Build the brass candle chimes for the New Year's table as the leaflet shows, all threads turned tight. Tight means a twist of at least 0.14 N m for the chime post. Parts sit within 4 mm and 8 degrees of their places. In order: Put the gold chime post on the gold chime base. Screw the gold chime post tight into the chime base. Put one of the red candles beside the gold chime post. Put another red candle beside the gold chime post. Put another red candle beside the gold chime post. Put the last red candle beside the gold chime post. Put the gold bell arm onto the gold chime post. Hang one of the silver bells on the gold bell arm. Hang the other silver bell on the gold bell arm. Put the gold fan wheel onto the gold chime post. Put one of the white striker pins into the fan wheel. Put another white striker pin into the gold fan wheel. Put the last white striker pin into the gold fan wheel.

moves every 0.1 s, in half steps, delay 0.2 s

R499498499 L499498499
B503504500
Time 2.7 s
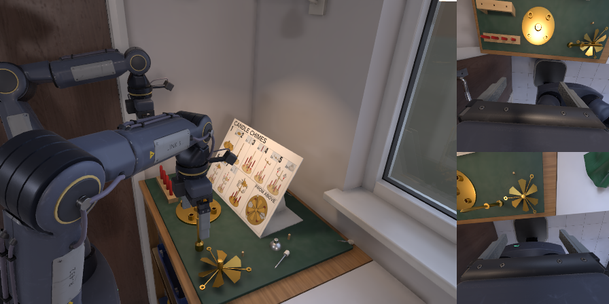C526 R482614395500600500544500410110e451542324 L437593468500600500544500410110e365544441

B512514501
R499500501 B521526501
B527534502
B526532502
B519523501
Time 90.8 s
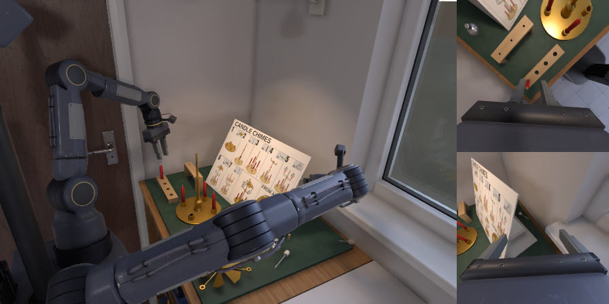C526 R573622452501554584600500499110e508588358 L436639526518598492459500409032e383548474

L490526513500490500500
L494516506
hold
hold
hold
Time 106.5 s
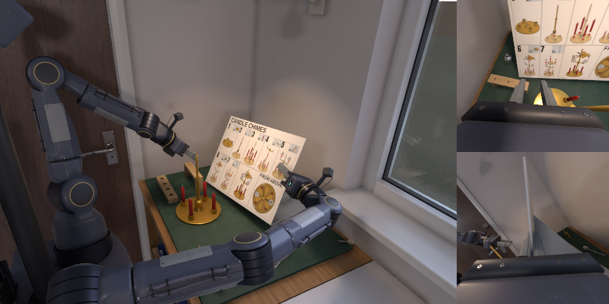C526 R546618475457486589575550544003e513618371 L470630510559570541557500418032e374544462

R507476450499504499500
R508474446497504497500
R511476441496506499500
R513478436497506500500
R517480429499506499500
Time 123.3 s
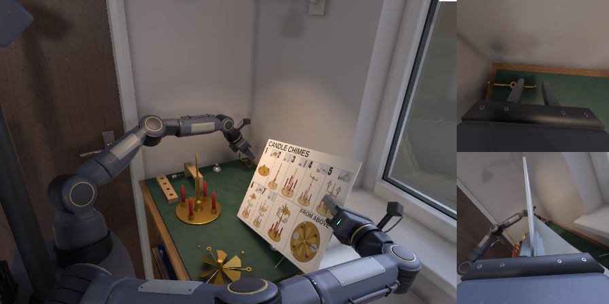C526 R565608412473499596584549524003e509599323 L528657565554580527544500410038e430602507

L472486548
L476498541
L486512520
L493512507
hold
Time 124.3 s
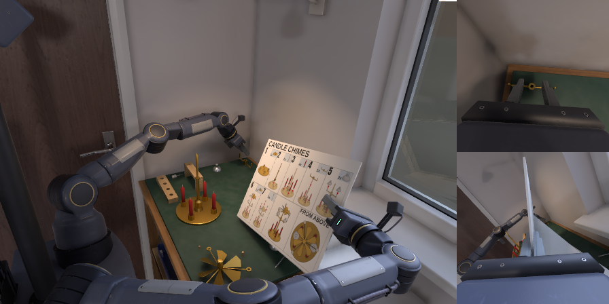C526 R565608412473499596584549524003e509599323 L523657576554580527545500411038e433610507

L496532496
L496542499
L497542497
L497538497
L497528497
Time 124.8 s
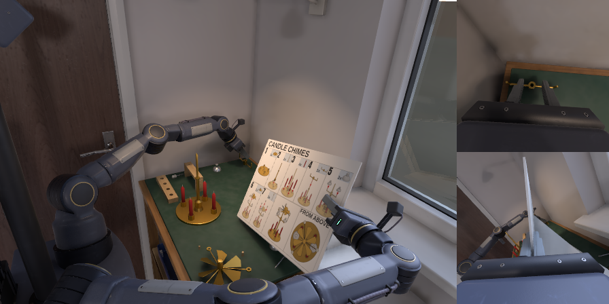C526 R564608412473499596584549524003e509599323 L523662576554580527545500411038e432611508

L497518497
L497506497
hold
L496496499500500500472
hold
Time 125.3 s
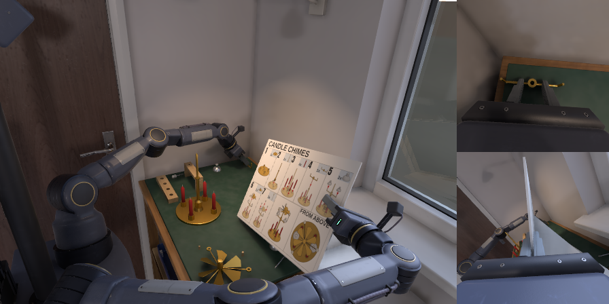C526 R565608412473499596584549524003e509599323 L523670576554580527545500411038e432614509

hold
hold
hold
hold
hold
hold
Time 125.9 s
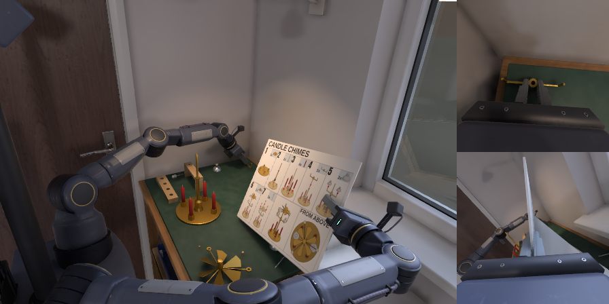C526 R565608412473499596584549524003e509599323 L523670576554580527545500411017e432614509

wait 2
L497480497
L497460494
L492438483e477460506
L483428469
L470432451
L463446432
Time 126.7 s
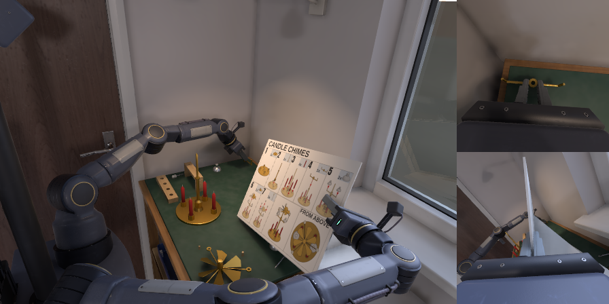C526 R565608412473499596584549524003e509599323 L522665575554580527545500411017e430609509

L458452421
L453450414
R494496506 L455448412
R489496517 L453446411
R484496527504498501500 L453446411
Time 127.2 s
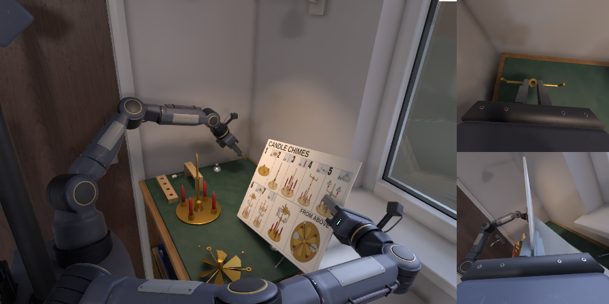C526 R564608412473499596584549524003e509599323 L513648558554579528545500411017e412584508

R482498533 L455448412
R480498540 L455446412
R477498542503498500500 L455446412
R475498548 L455446412500502500500e450452448
R475500554503498503500 L456446411
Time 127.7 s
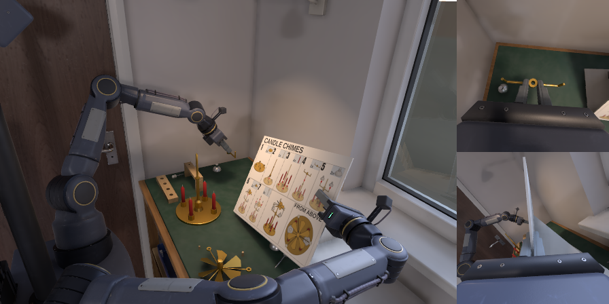C526 R562608418472499596584549525003e510598325 L502636537554580527545500411017e398563495

R475500559504496504500 L456446414
R472502562 L458444412
R472504565504496501500 L456444411499502501500
R472504565504496501500 L456446414
R472506571506496503500 L456448417
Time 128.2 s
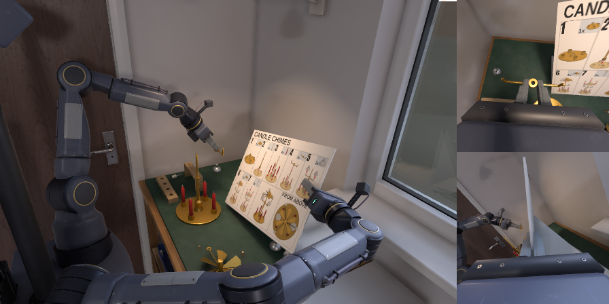C526 R556608433470498595583549527003e511599331 L490622514554579527545500411017e384550478

R472506571506498503500 L459452422
R475506571506496503500 L463456429
R476508572506494503500 L466460435
R477514571507494504500 L476482451
R480516568508496506500 L484508467
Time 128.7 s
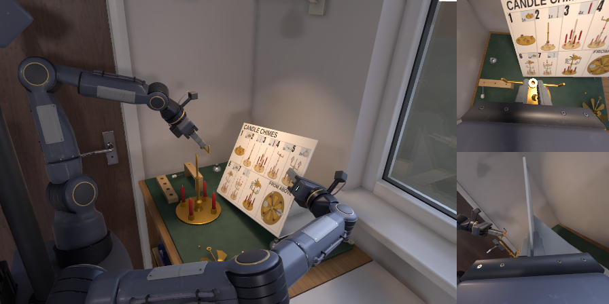C526 R548611453467495594581549532003e514602342 L478608491554580527544500410017e371544458

R483520559510498507500 L492516483
R483524548511498506500 L494508494500502500500
R486532531511498506500
R489540520514498508500
R497542506514500508500
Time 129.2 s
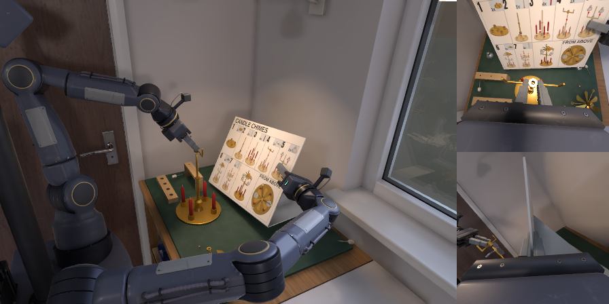C526 R544616469464488592579550537003e515611356 L475608483554580526544500410017e367543452

R503536494511500508500
R504528487508500506500
R501524487507500504500
R503516492507500504500
R500510494
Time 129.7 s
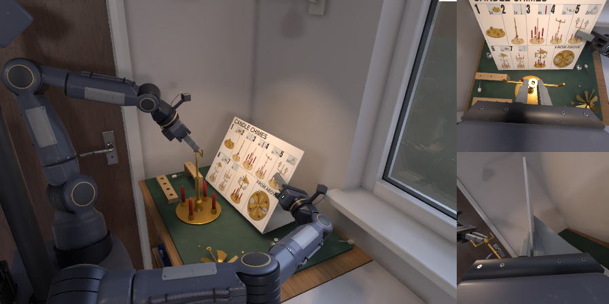C526 R543627472464477590575550543003e516623360 L474608483554580526543500410017e367543452

R499504496506500503500
R499502496
hold
hold
hold
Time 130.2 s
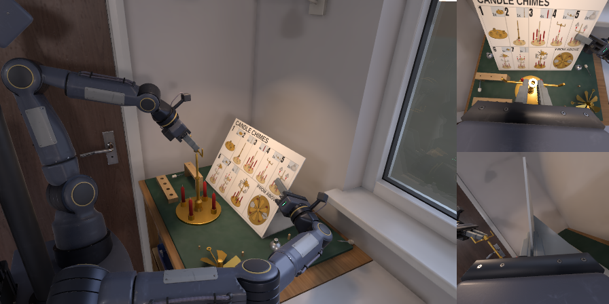C526 R544631471464475590575550544003e516627359 L474608483554580526543500410017e367543452

R497498500
R499500499
hold
R499500499500500500540
R499500499500500500540 L499498499
R499500499500500500540
R499500499500500500540
R499500499500500500540
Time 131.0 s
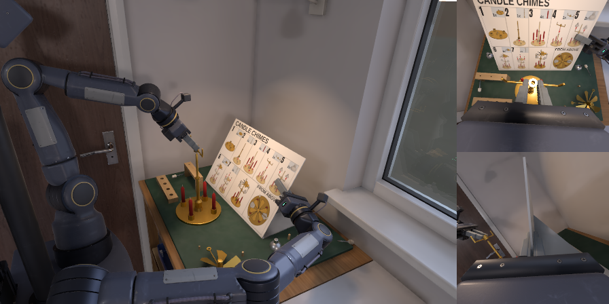C526 R544631471464475590575550544003e516627360 L474607483554580526543500410017e367543453

R497498497500500500527
hold
R499498499
R500498497
R507498484
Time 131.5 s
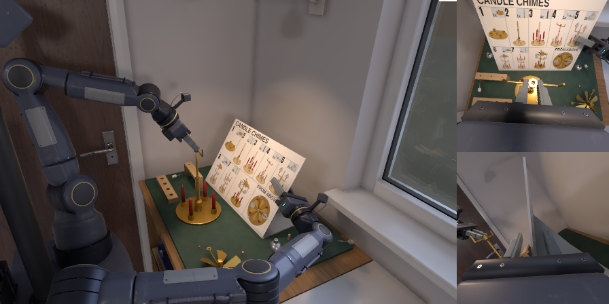C526 R544631471464475590575550544043e516627359 L475607483554580526543500410017e367543453

R516496467
R525494449
R531492441501500499540
R528490435499498496540
R514486435494494492540
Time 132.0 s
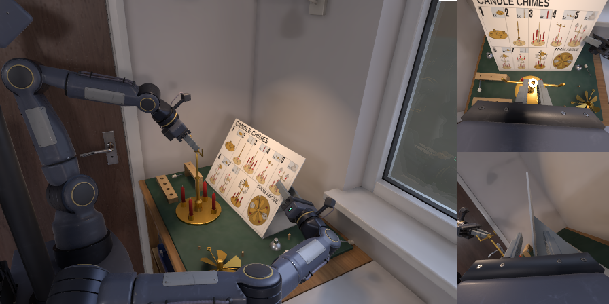C526 R547631465464475590575550544044e516626356 L475607483554580526543500410017e367543453

R489482441490490484540
R463478455486484477540
R452476460483482472540
R450474462483482472538
R452476463483482472500
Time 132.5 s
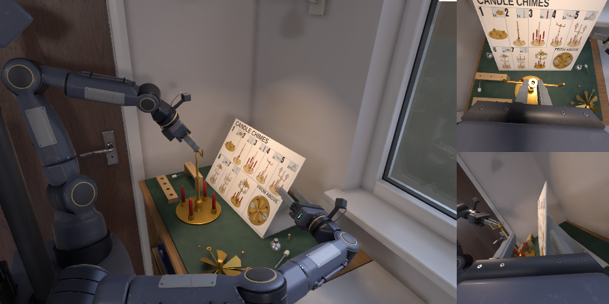C526 R547627448454487588577544546079e517619347 L475607483554580526543500410017e367543453

R452478469483482472500
R453478479484482470500
R455476486486482472500
R458476494486482472500
R456478501486482472500
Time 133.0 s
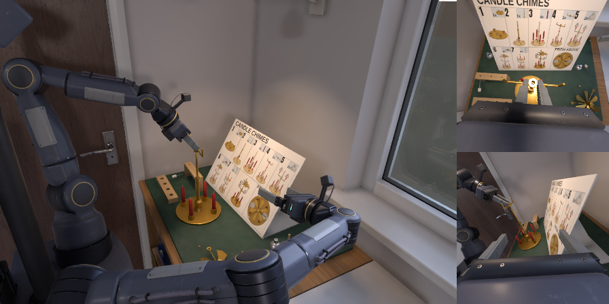C526 R536621441442512581579532552110e514601341 L475607483554580526543500410017e367543453

R458476509484482470500
R458476511484482470500
R459476516487482470500
R459476521489482469500
R460476525489482469500
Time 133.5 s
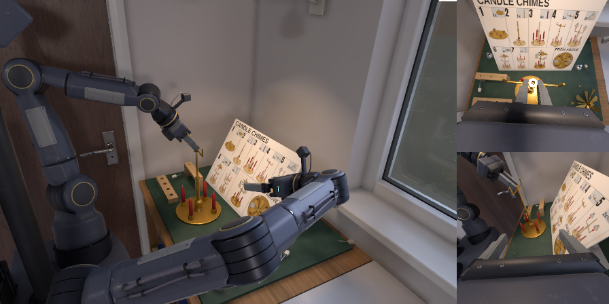C526 R525616441436538567576519562110e509587345 L475607483554580526543500410017e368543453

R460476528489482469500
R465476530491482472500
R467476530493484473500
R473482524493488479500
R482488516496492484500
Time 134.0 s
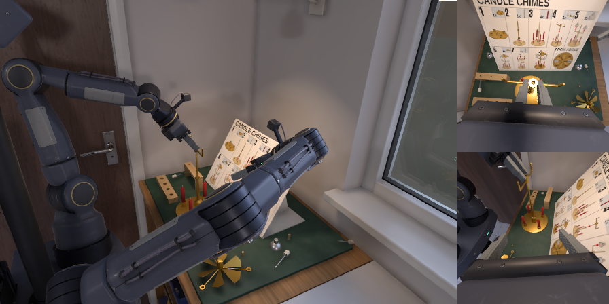C526 R515609449441563551567504574110e503578356 L474607483554580526543500410017e368543453

R490494507
hold
R499498499500500500500
R499498499
hold
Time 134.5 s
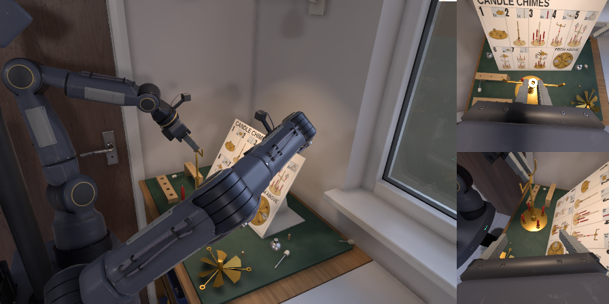C526 R512607452445570546564500577110e500575361 L474607483554580526543500410017e368543453

hold
hold
hold
R500500497
hold
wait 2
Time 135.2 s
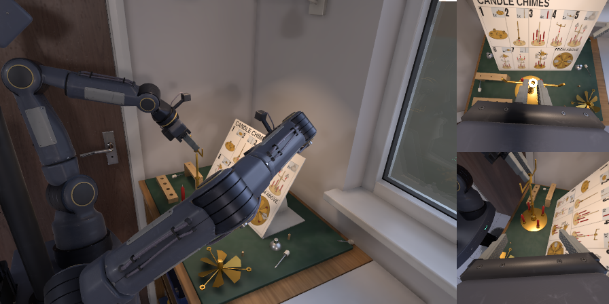C526 R512607452445570546564500577110e500575361 L474607483554580526543500410017e368543453

L499500499
L497504497500498500500
L497508497
L499508499500498500500
L499508499
L499508499
L499508499
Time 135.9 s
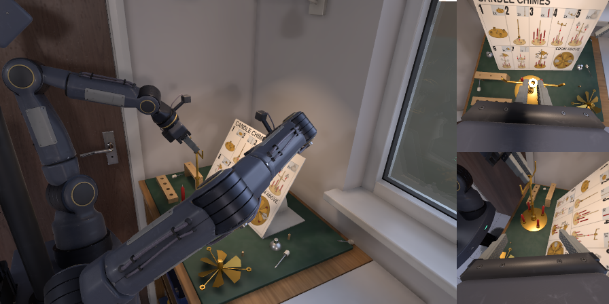C526 R512607452445570546564500577110e500575361 L475609483554580527544500410017e368543453

L499508499
L497508497
L497508497
L497506500
hold
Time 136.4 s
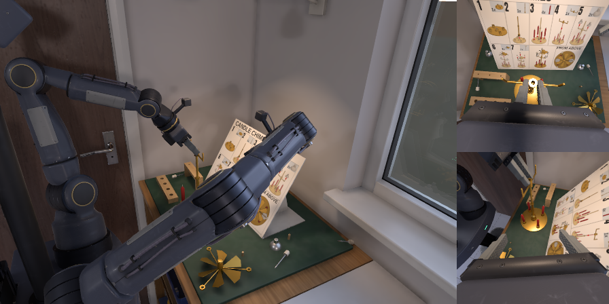C526 R512607452445570546564500577110e500575361 L475612483554580527545500411017e369543454

hold
L497498497
hold
L499506499
L499518499
L499528499
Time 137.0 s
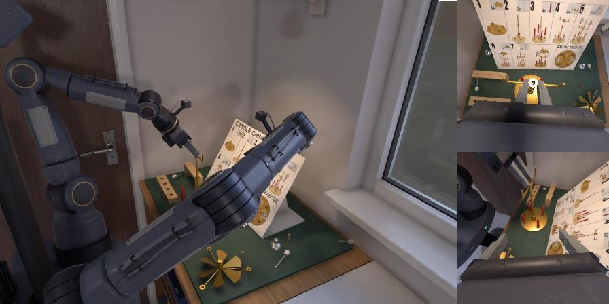C526 R512607452445570546564500577110e500575361 L474613483554580527545500411017e369543454

L497536497
L499538499
L499540499
L499538499
L497538497
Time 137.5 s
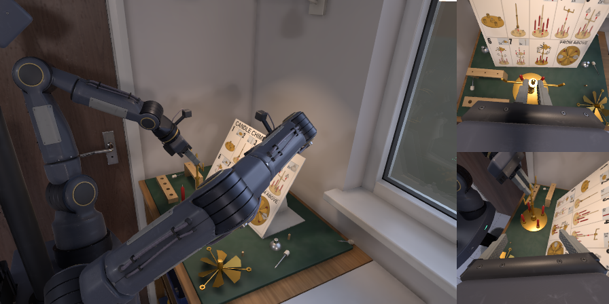C526 R512607452445570546564500577110e500575361 L475622483554580527545500411017e371544458

L497536497
L499532499
L499526499
L499516499
L497508497
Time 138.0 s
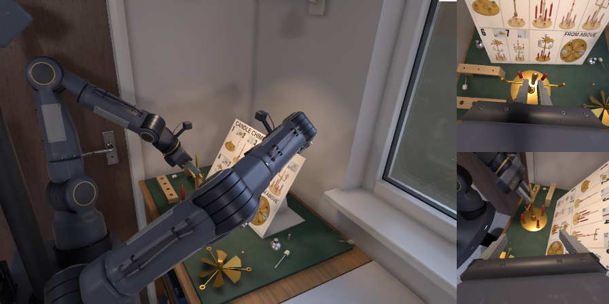C526 R512607452445570546564500577110e500575361 L475632483554580527545500411017e375545464

hold
hold
L499498499500500500513
hold
hold
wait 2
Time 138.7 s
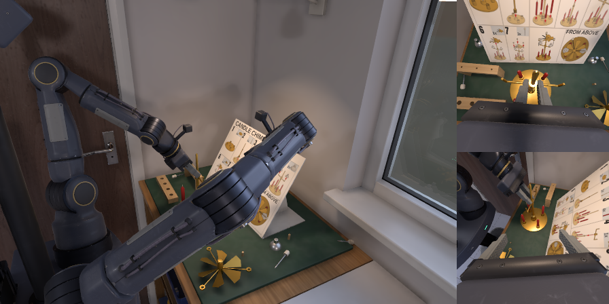C526 R512607452445570546564500577110e500575361 L475633483554580527545500411017e376545466

hold
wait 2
L493482496
L486464494
L483450492
R497498497 L480450492
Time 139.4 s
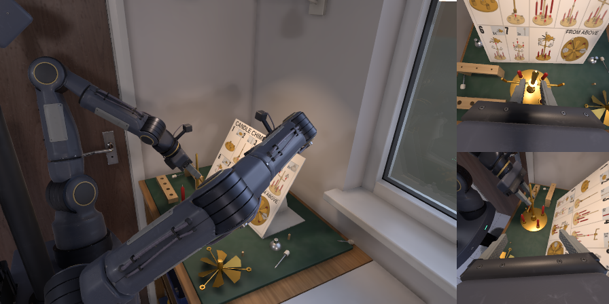C526 R512607452445570546564500577110e500575361 L474632483553580527545500411030e375545464

L470452496e465492434
L455460506500500500504e459498431
L438476528500502500500
L432492551499504501500
L452500579497506506500
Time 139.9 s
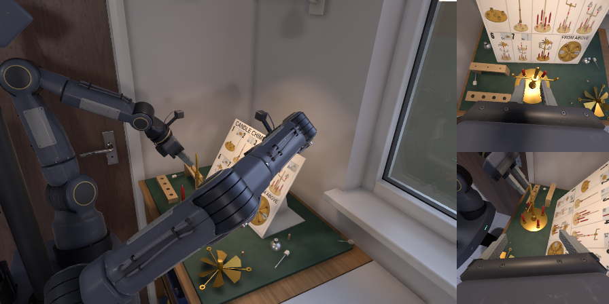C526 R512607452445570546564500577110e500575361 L467620482553580527545500411030e366543448

L480500599497508508500
L503502610496510510500
L513502609497510508500
L520502607499510510500
L524504603499508510500
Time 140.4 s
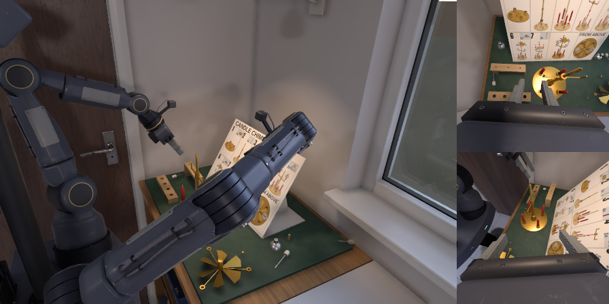C526 R512607452445570546564500577110e500575361 L458619501552583522540499408034e365544452

L528512602497508508500
L533522600499508507500
L537534593499508507500
L542544585499508507500
L548558576499508507500
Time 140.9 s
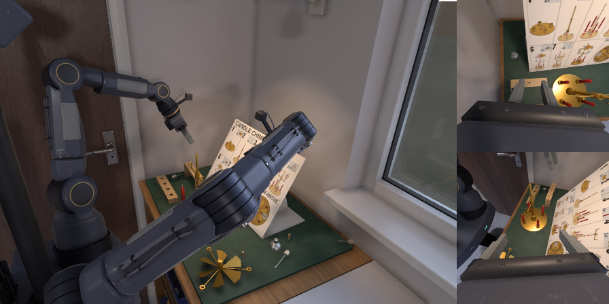C526 R512607452445570546564500577110e500575361 L465623532546588514531499405034e383548473

L551568568500506506500
L551574557501506504500
L552576547501506504500
L551578542501504504500
L548574540500504503500
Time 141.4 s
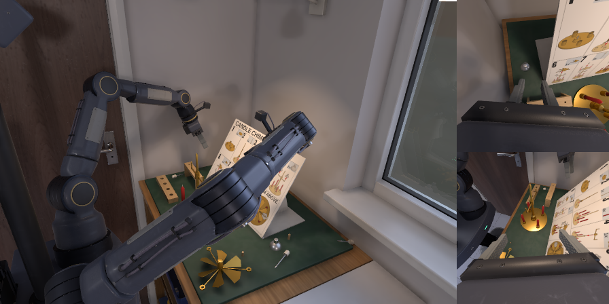C526 R512607452445570546564500577110e500575361 L477637551541591510525499403034e401562493

L533558527500502503500
L516542513
L504520501
hold
hold
